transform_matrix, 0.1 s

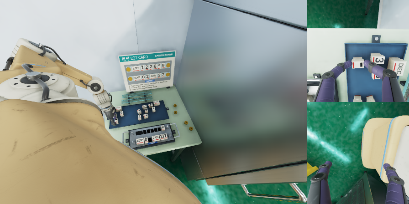R -3 -303 597, 0 0 -100, 0 100 0, 126, tips 0 -74 146, 0 74 147. L 147 491 892, 0 0 -100, 54 84 0, 27, tips 0 22 146, 0 -22 146. Base. Head 43 50. Camera 67 54 1523, 46 44 -77, 68 -73 0
right matrix: -1.000 0.000 -0.002 -0.003 0.000 1.000 -0.003 -0.303 0.002 -0.003 -1.000 0.597; gripper: 0.126; thumb: 0.000 -0.074 0.146; index: 0.000 0.074 0.147
left matrix: -0.839 0.544 0.004 0.147 0.544 0.839 0.001 0.491 -0.002 0.003 -1.000 0.892; gripper: 0.027; thumb: 0.000 0.022 0.146; index: 0.000 -0.022 0.146
base: 0.000 0.000 0.000
head: 0.754 0.880

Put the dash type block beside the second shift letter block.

right matrix: -1.000 0.000 -0.002 -0.003 0.000 1.000 -0.001 -0.303 0.002 -0.001 -1.000 0.597
left matrix: -0.839 0.544 0.004 0.160 0.544 0.839 0.001 0.471 -0.003 0.003 -1.000 0.905; gripper: 0.012; thumb: 0.000 0.010 0.141; index: 0.000 -0.004 0.140
